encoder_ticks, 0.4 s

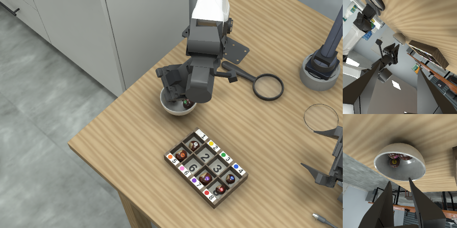R joints 27 -3 120 60 125 55, 302 -252 75, 29 -49 -82, 54 80 -28, 35. L joints 11 -13 141 16 20 -22, 274 103 117, 3 -96 -27, 86 16 -48, 75. Camera 819 168 1093, -38 -34 -86, -60 80 -4
2353,2010,3416,2731,3465,2679,35,2168,1898,3650,2227,2276,1801,75

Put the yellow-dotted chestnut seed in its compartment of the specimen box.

2345,2014,3419,2735,3465,2688,35,2168,1898,3650,2227,2276,1801,75
